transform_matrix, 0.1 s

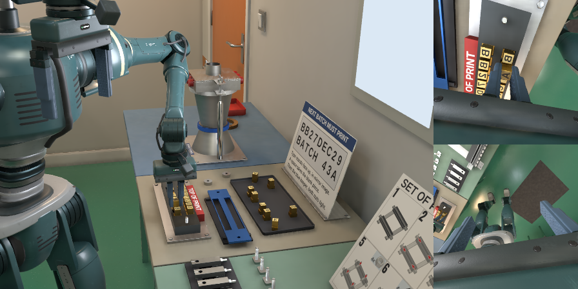R 370 -192 520, 0 0 -100, 0 -100 0, 110. L 208 321 62, 0 1 -100, -76 -65 0, 15. Base. Camera 887 -752 749, -42 82 -38, 89 46 0
right matrix: 1.000 0.000 0.000 0.370 0.000 -1.000 0.000 -0.192 0.000 0.000 -1.000 0.520; gripper: 0.110
left matrix: 0.652 -0.758 -0.003 0.208 -0.758 -0.652 0.007 0.321 -0.007 -0.003 -1.000 0.062; gripper: 0.015
base: 0.000 0.000 0.000

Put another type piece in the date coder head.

left matrix: 0.645 -0.764 -0.003 0.209 -0.764 -0.645 0.007 0.322 -0.007 -0.003 -1.000 0.060; gripper: 0.000
